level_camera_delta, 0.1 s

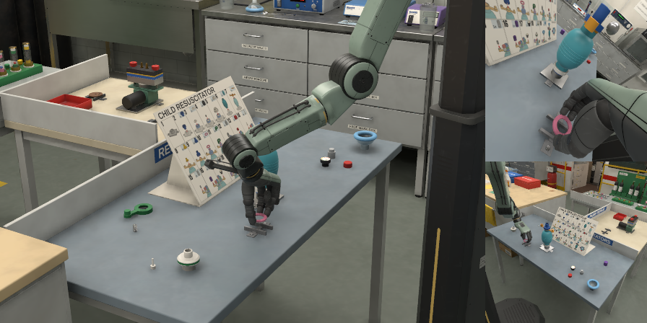R 25 945 1871, 0 100 0, 51 0 86, 39, tips 20 26 148, 30 84 150, 8 84 150, -13 50 70. Base. Camera 994, -1 39 92, 100 2 0

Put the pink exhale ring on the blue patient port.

R500484501500497500485t501507499i500497499m500496499r500500501 B500500500
